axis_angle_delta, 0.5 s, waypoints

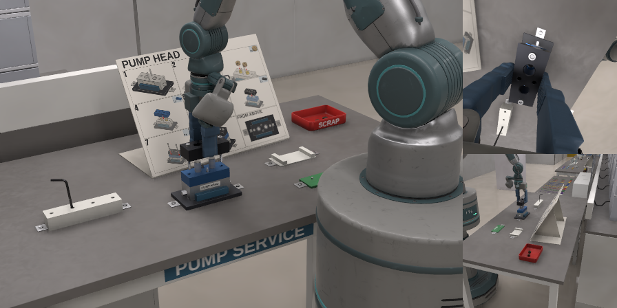R 438 249 121, 0 0 -100, -98 -20 0, 44. Base. Camera -852 577 675, 88 -26 -39, -29 -95 -3

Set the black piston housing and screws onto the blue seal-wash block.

position: 0.0 0.0 -2.2; rotation: 1.00 0.04 0.02 0.7; gripper: 3.3
base: 0.0 0.0 0.0
